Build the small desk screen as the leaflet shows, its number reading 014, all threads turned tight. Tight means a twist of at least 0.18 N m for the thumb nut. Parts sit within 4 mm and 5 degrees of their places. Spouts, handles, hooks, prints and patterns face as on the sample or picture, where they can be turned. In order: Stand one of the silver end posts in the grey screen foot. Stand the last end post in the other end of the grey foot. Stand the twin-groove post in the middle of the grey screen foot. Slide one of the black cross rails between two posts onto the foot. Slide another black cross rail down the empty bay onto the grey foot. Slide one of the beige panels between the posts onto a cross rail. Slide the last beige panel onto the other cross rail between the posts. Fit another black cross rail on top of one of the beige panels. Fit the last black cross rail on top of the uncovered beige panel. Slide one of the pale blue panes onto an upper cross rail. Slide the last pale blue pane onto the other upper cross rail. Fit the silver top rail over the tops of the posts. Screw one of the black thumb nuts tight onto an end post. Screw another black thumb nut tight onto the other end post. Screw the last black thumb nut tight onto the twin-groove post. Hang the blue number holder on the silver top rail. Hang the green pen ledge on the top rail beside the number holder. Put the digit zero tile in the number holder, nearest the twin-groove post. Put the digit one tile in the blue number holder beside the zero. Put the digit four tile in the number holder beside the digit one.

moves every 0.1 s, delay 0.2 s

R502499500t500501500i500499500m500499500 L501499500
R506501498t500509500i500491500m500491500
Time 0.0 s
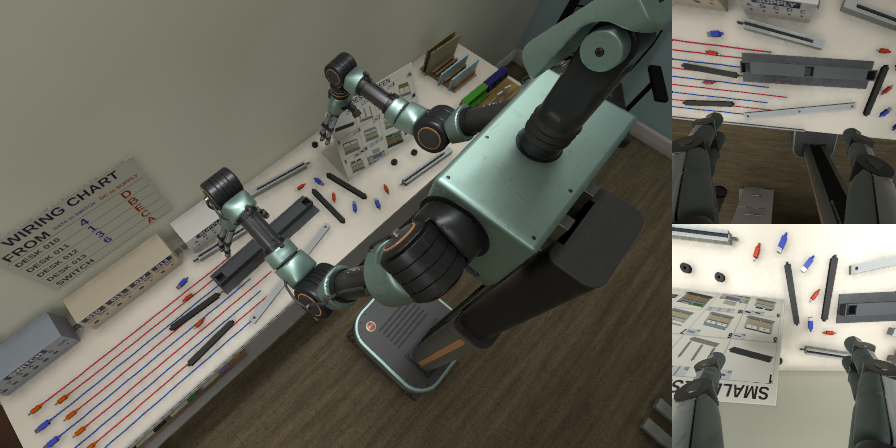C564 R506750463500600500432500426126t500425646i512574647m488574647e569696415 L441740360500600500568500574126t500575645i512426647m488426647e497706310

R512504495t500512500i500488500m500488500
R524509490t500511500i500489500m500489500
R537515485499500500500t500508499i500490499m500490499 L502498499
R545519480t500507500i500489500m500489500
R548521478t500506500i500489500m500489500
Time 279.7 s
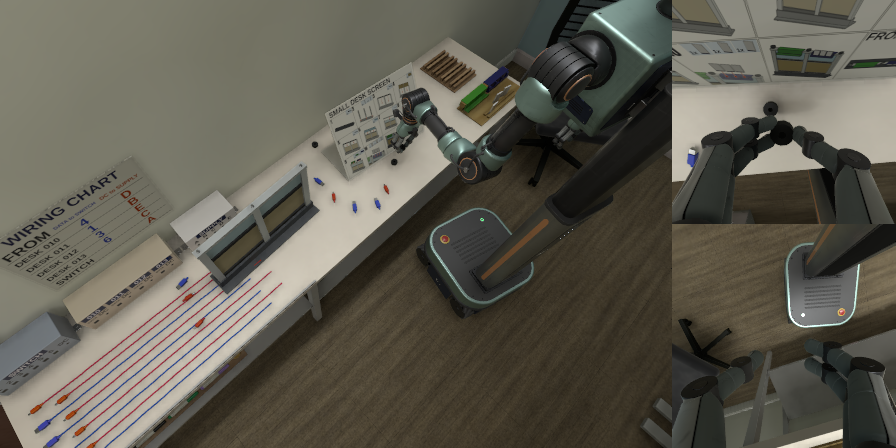C564 R725799489499600493412496453045t500469645i512530646m488530646e765708431 L564795477498600499582502558016t500517645i512484646m488483646e604728409

L468479482500480500500
L469480482500480500500i500507498
L468479482500479500500
L468479482501480500500
L468479482501480500500
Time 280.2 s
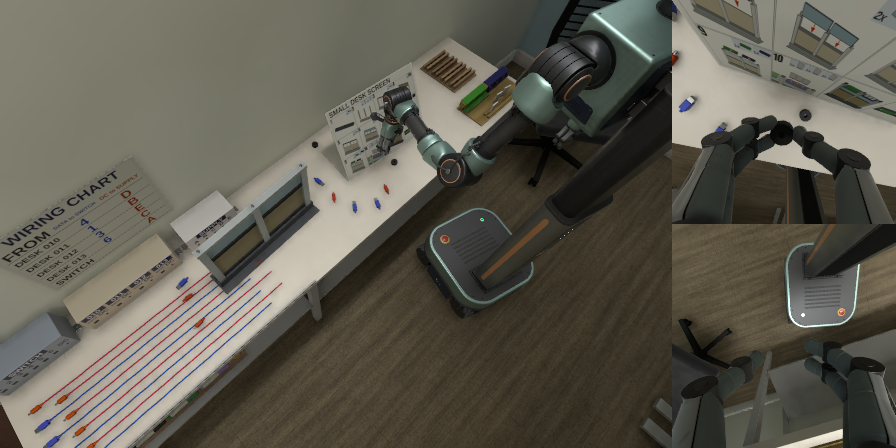C564 R725799489499600493412496453045t500469645i512530646m488530646e765708431 L548784468499600499556502583016t500517645i512485646m488483646e587720400

L469479482500480500500
L469479483500480500500
L469479483500480500500
L469480483500480500500
L468479482500480500500t500493498m500506499
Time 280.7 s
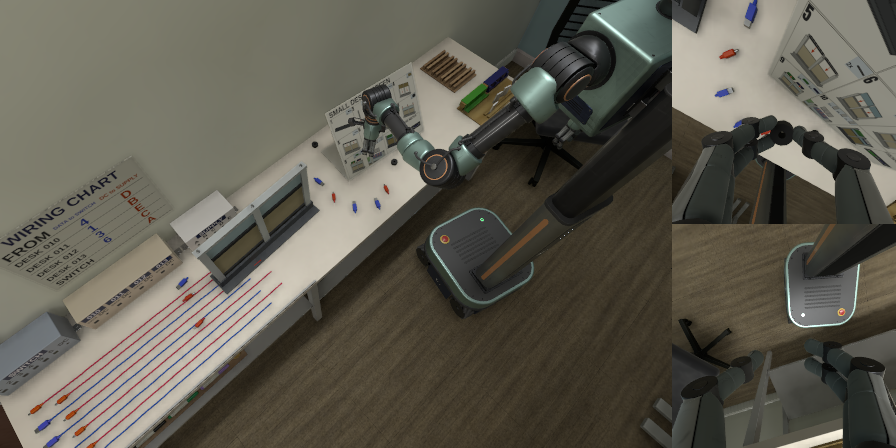C564 R725799488499600494412496453045t500469645i512530646m488530646e765708431 L531773459500600499521501598016t500517645i512485646m488483646e572707392

L469479483500481500500
L469479483500481500500
L470479482499480500500i500506498m500505498
L469478482499480500500t500494498i500505499m500504499
L470479483500480500500t500495498i500504499m500503499
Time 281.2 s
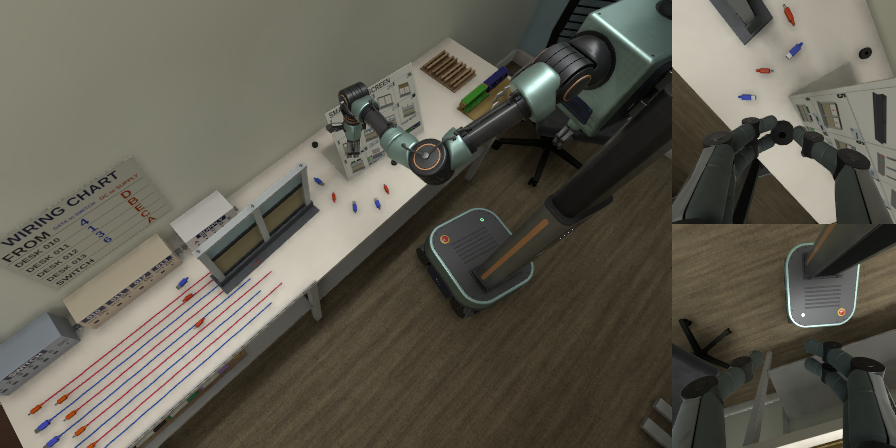C564 R725799488499600494412496453045t500469645i512530646m488530646e765708431 L514763449500600499486501599016t500517645i512485646m488483646e562693388

L469479483500480500500
L469478482500480500500t500496498i500503498m500503499
L470479483499481500500t500496499m500502499
L468478482499480501500i500503499
L469479483499480501500t500494498i500505498m500504498
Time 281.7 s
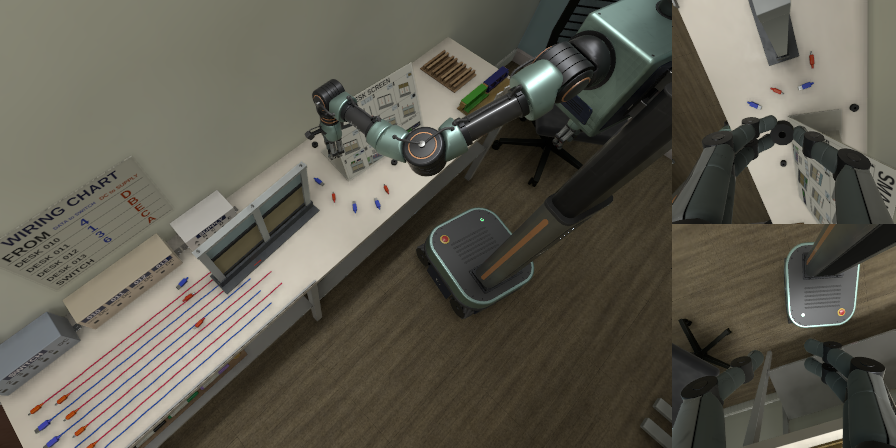C564 R725799488499600494412496453045t500469645i512530646m488530646e765708431 L497752440502600499451502587017t500517645i512484646m488483646e556684389

L470479483499480501500t500493497i500506498m500505498
L474484485499483500500
L478489486499487500500t500493498m500505499
L486497490500492501500t500492497i500507498m500506498
L493502493500497501500t500491497i500508498m500507498
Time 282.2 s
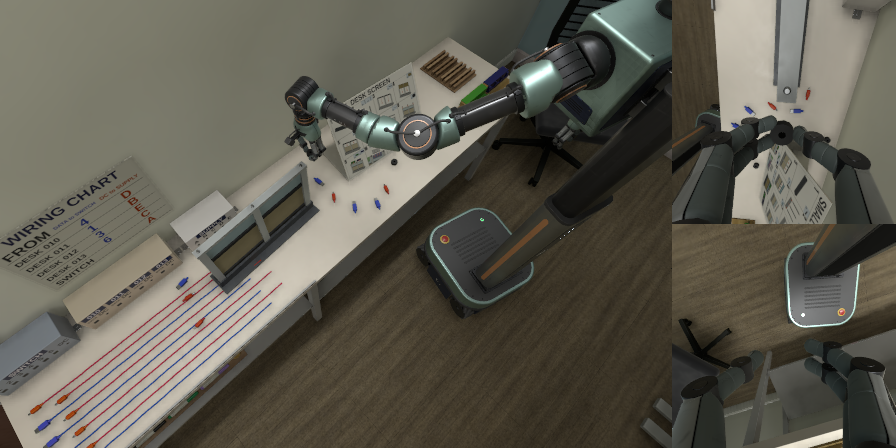C564 R725799488499600494412496453045t500469645i512530646m488530646e765708431 L481742431502600498424503565016t500517645i512484646m488483646e552682398

L498503495
L500501497t500492497i500507498
L501500499
Lt500493498i500506498m500505499
Lt500494498
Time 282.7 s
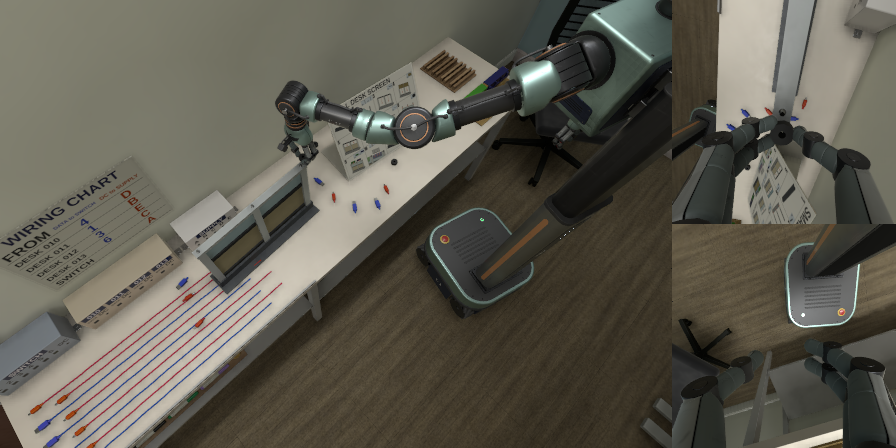C564 R725799488499600494412496453045t500469645i512530646m488530646e765708432 L476743427502600499419503559016t500517645i512485646m488483646e551681403

Li500505498m500504499
Lt500495498
Li500504499m500503499
L502498500
L503498500
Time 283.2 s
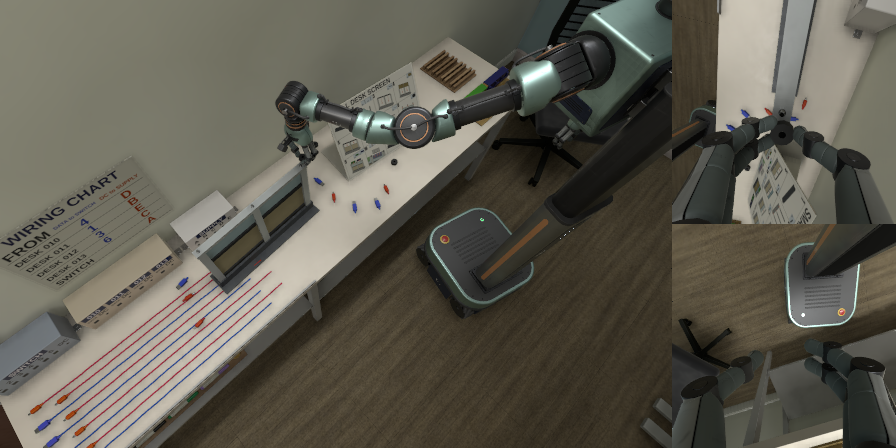C564 R725799489499600493412496453045t500469645i512530646m488530646e765708432 L476743427502600498420503559016t500517645i512485646m488483646e551681403

hold
hold
hold
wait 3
L499499497
L497500494
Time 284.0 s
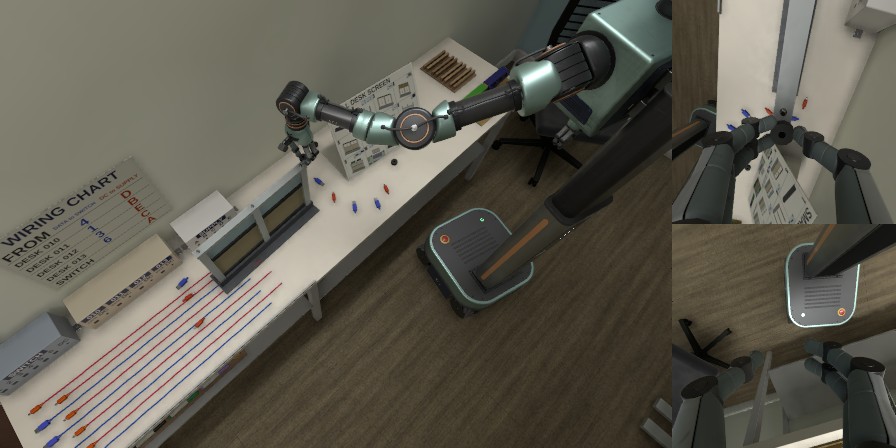C564 R725799488499600494412496453045t500469645i512530646m488530646e765708432 L477743427502600498420503559017t500517645i512484647m488483646e551681402

L496501492
L497501493
L498501495
L500502497
L501502499
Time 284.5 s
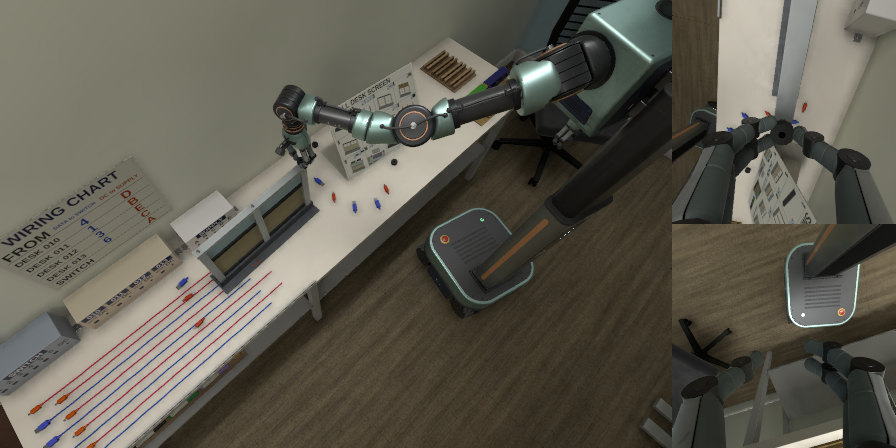C564 R725799488499600494412496453045t500469645i512530646m488530646e765708432 L475744425502600499420503559017t500517645i512484647m488483646e550680404

L501502500
L501503500
L501502500
hold
L502499500
